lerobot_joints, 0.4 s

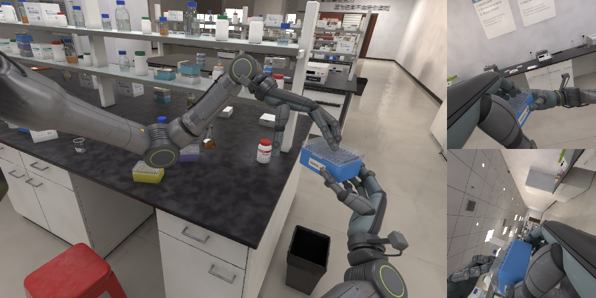R joints 53 -1 34 125 -52 -10, 829 79 361, -15 91 39, 99 16 1, 80, tips 17 8 148, 24 105 149, 4 106 149, -15 99 145, -33 101 130. L joints 48 21 94 57 -84 2, 750 130 405, 7 -45 -89, -79 52 -32, 114, tips 18 13 147, 25 -123 149, 5 -125 149, -14 -126 145, -33 -123 122. Torso joints 852. Camera 388 -292 669, 31 83 -47, 95 -32 4
{"right_j1.pos": 52.9, "right_j2.pos": -0.7, "right_j3.pos": 33.9, "right_j4.pos": 125.1, "right_j5.pos": -52.2, "right_j6.pos": -10.2, "right_grip.pos": 70, "right_thumb_x.pos": 17.1, "right_thumb_y.pos": 7.6, "right_thumb_z.pos": 148.3, "right_index_x.pos": 24.1, "right_index_y.pos": 105.1, "right_index_z.pos": 149.3, "right_middle_x.pos": 4.0, "right_middle_y.pos": 105.8, "right_middle_z.pos": 149.0, "right_ring_x.pos": -14.7, "right_ring_y.pos": 98.9, "right_ring_z.pos": 145.0, "right_little_x.pos": -32.9, "right_little_y.pos": 101.4, "right_little_z.pos": 129.9, "left_j1.pos": 47.6, "left_j2.pos": 20.8, "left_j3.pos": 94.3, "left_j4.pos": 56.6, "left_j5.pos": -84.1, "left_j6.pos": 2.2, "left_grip.pos": 100, "left_thumb_x.pos": 17.5, "left_thumb_y.pos": 12.8, "left_thumb_z.pos": 146.9, "left_index_x.pos": 24.8, "left_index_y.pos": -122.8, "left_index_z.pos": 148.8, "left_middle_x.pos": 5.0, "left_middle_y.pos": -124.7, "left_middle_z.pos": 148.7, "left_ring_x.pos": -14.4, "left_ring_y.pos": -125.8, "left_ring_z.pos": 144.9, "left_little_x.pos": -33.3, "left_little_y.pos": -123.1, "left_little_z.pos": 122.3, "t1.pos": 851.8}

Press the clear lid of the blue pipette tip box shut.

{"right_j1.pos": 52.9, "right_j2.pos": -0.8, "right_j3.pos": 33.9, "right_j4.pos": 125.3, "right_j5.pos": -52.2, "right_j6.pos": -10.2, "right_grip.pos": 57, "right_thumb_x.pos": 20.8, "right_thumb_y.pos": 41.6, "right_thumb_z.pos": 144.4, "right_index_x.pos": 24.0, "right_index_y.pos": 86.0, "right_index_z.pos": 148.4, "right_middle_x.pos": 5.3, "right_middle_y.pos": 94.4, "right_middle_z.pos": 148.2, "right_ring_x.pos": -14.7, "right_ring_y.pos": 98.7, "right_ring_z.pos": 145.0, "right_little_x.pos": -32.9, "right_little_y.pos": 101.5, "right_little_z.pos": 129.9, "left_j1.pos": 50.3, "left_j2.pos": 20.7, "left_j3.pos": 96.5, "left_j4.pos": 47.0, "left_j5.pos": -89.2, "left_j6.pos": 18.5, "left_grip.pos": 100, "left_thumb_x.pos": 17.6, "left_thumb_y.pos": 13.2, "left_thumb_z.pos": 147.6, "left_index_x.pos": 24.9, "left_index_y.pos": -124.7, "left_index_z.pos": 148.6, "left_middle_x.pos": 4.9, "left_middle_y.pos": -124.4, "left_middle_z.pos": 149.5, "left_ring_x.pos": -14.7, "left_ring_y.pos": -123.5, "left_ring_z.pos": 145.6, "left_little_x.pos": -33.5, "left_little_y.pos": -123.0, "left_little_z.pos": 121.8, "t1.pos": 851.9}
